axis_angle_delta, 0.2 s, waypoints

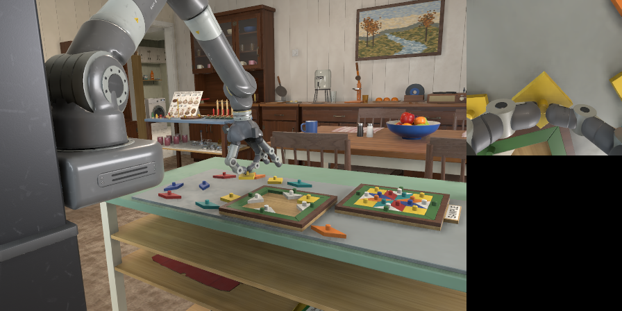R 630 89 74, 6 -2 -100, 97 -21 6, 4, tips 0 -16 158, 30 117 163, 0 12 160, -30 116 164. Base. Camera -268 -619 357, 75 64 -19, 64 -77 -4

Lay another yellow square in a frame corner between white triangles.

position: -1.4 -2.7 0.1; rotation: 0.14 0.09 -0.99 3.0; gripper: 0.0; thumb: 0.0 0.5 -0.3; index: 0.0 0.9 -0.8; middle: 0.0 -0.7 -0.4; ring: 0.0 1.0 -0.9
base: 0.0 0.0 0.0
